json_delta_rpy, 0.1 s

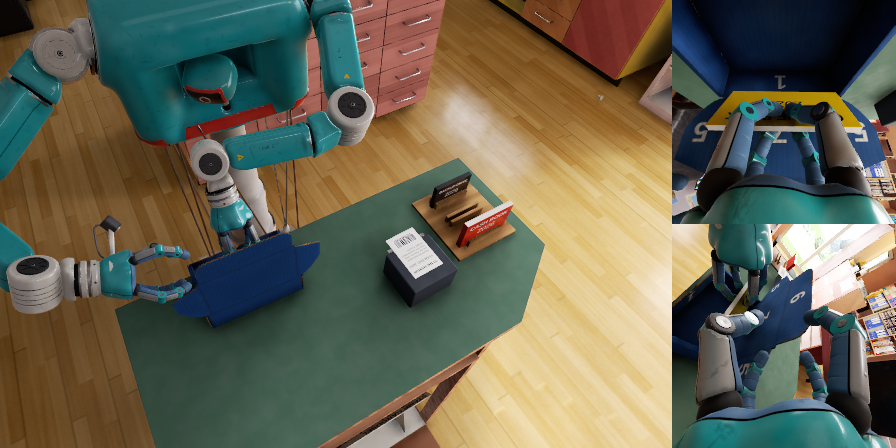R 484 -204 232, 9 94 -33, 99 -7 10, 60, tips 0 -37 123, 36 0 123, 0 37 123, -36 0 123. L 436 -87 129, 51 1 -86, -63 69 -36, 8, tips 0 11 122, 11 0 122, 0 -11 122, -11 0 122. Base. Camera 955 -132 918, -53 26 -81, 43 90 1

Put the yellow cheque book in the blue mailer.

{"left": {"position": {"x": 3.4, "y": -2.2, "z": -9.7}, "grip": 0.00}}
